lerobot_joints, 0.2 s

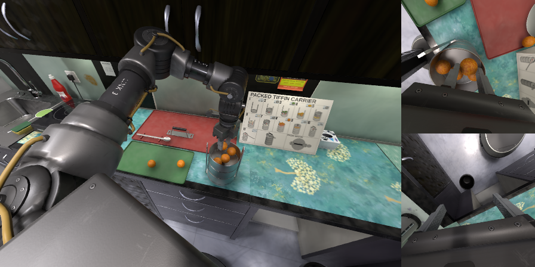R joints -4 132 -6 119 -58 31 128, 355 -524 327, 0 0 -100, 0 100 0, 110. L joints 107 23 -116 100 -69 13 60, 534 188 179, 0 0 -100, 96 -27 0, 39. Torso joints 798. Base. Head 33 44. Camera 119 44 658, 61 39 -69, 54 -84 0
{"right_j1.pos": -4.5, "right_j2.pos": 132.4, "right_j3.pos": -5.7, "right_j4.pos": 119.4, "right_j5.pos": -57.6, "right_j6.pos": 30.8, "right_j7.pos": 128.0, "right_grip.pos": 100, "left_j1.pos": 107.5, "left_j2.pos": 22.9, "left_j3.pos": -115.8, "left_j4.pos": 100.0, "left_j5.pos": -68.7, "left_j6.pos": 12.5, "left_j7.pos": 60.1, "left_grip.pos": 35, "t1.pos": 797.8, "forward.pos": 0.0, "left.pos": 0.0, "turn_left.pos": 0.0, "pan.pos": 32.7, "tilt.pos": 44.0}

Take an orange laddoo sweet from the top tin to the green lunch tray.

{"right_j1.pos": -4.4, "right_j2.pos": 132.4, "right_j3.pos": -5.7, "right_j4.pos": 119.4, "right_j5.pos": -57.6, "right_j6.pos": 30.8, "right_j7.pos": 128.0, "right_grip.pos": 100, "left_j1.pos": 110.3, "left_j2.pos": 23.4, "left_j3.pos": -114.4, "left_j4.pos": 101.1, "left_j5.pos": -70.7, "left_j6.pos": 15.2, "left_j7.pos": 60.5, "left_grip.pos": 30, "t1.pos": 797.9, "forward.pos": 0.0, "left.pos": 0.0, "turn_left.pos": 0.0, "pan.pos": 32.7, "tilt.pos": 44.0}
